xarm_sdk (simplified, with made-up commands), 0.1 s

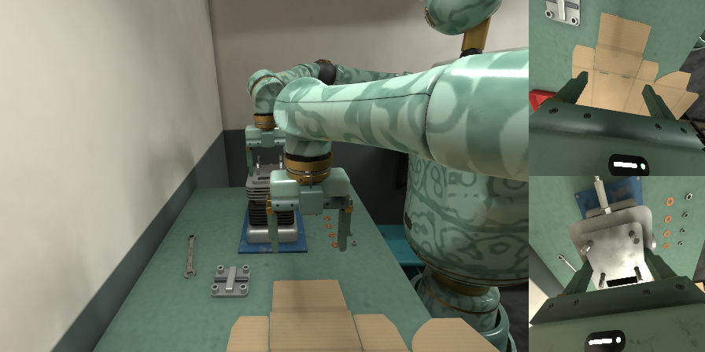R 515 -2 187, 0 1 -100, -99 -16 0, 88. L 398 300 183, 0 0 -100, -99 -15 0, 97. Base. Camera 380 678 458, 20 -90 -38, -98 -19 -6
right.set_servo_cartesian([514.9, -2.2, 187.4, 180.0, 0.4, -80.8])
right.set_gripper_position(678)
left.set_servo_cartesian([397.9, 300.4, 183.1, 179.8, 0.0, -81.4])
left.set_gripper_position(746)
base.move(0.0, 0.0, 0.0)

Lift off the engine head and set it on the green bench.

right.set_servo_cartesian([514.5, -2.3, 187.9, 179.5, 0.3, -80.8])
right.set_gripper_position(599)
left.set_servo_cartesian([398.2, 300.2, 183.2, 179.8, 0.0, -81.4])
